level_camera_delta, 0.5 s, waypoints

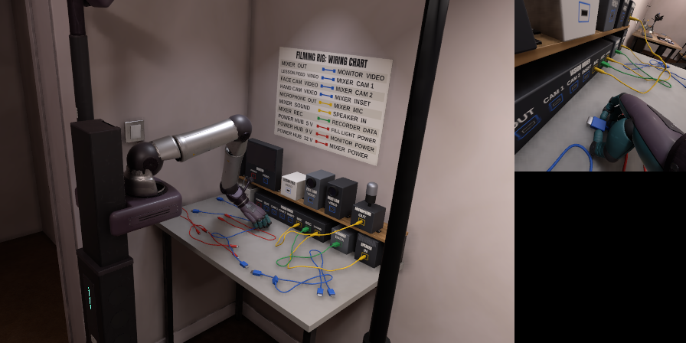R 62 860 1677, 26 91 32, 78 0 -63, 10, tips 18 29 107, 18 64 108, 6 44 74, -9 40 66, -21 39 59. Base. Camera 858, 2 34 94, 100 -5 0

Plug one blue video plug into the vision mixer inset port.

R500502500500500500490t502520489i504478488m500500497r500500497l501501498 B500500500
